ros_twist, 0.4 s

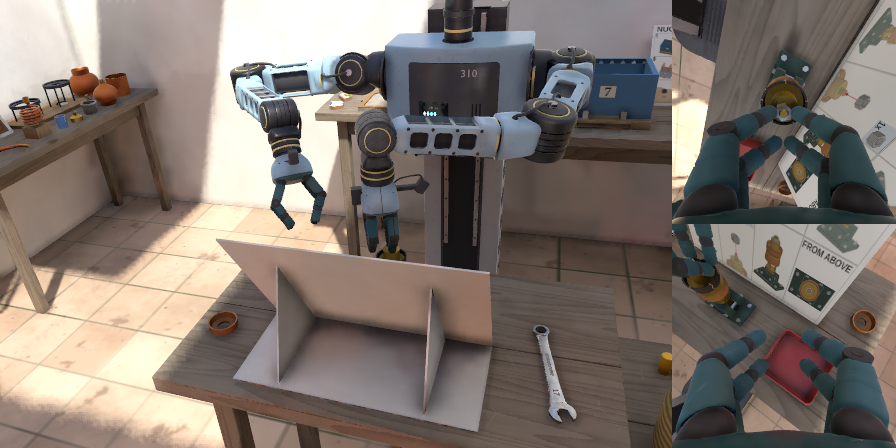R 449 -247 958, 47 33 -82, 58 -82 0, 36, tips 19 -26 131, 19 26 131, -19 26 131, -19 -26 131. L 486 -71 944, -1 0 -100, 91 41 -1, 13, tips 18 15 131, 19 -15 131, -19 -9 129, -19 8 128. Base. Camera 1336 197 1503, -80 -34 -50, -34 94 -9

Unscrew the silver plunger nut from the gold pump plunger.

right_twist: {linear: {x: 0.000, y: 0.000, z: 0.000}, angular: {x: 0.00, y: 0.00, z: 0.00}}
right_gripper: {position: 0.036}
right_thumb: {thumb_x: 0.000, thumb_y: 0.000, thumb_z: 0.000}
right_index: {index_x: 0.000, index_y: 0.000, index_z: 0.000}
right_middle: {middle_x: 0.000, middle_y: 0.000, middle_z: 0.000}
right_ring: {ring_x: 0.000, ring_y: 0.000, ring_z: 0.000}
left_twist: {linear: {x: 0.018, y: 0.028, z: 0.000}, angular: {x: 0.01, y: 0.00, z: 1.77}}
left_gripper: {position: 0.000}
left_thumb: {thumb_x: 0.000, thumb_y: 0.001, thumb_z: 0.000}
left_index: {index_x: 0.000, index_y: -0.006, index_z: 0.002}
left_middle: {middle_x: 0.000, middle_y: -0.007, middle_z: 0.003}
left_ring: {ring_x: 0.000, ring_y: 0.006, ring_z: 0.003}
cmd_vel: {linear: {x: 0.000, y: 0.000}, angular: {z: 0.000}}
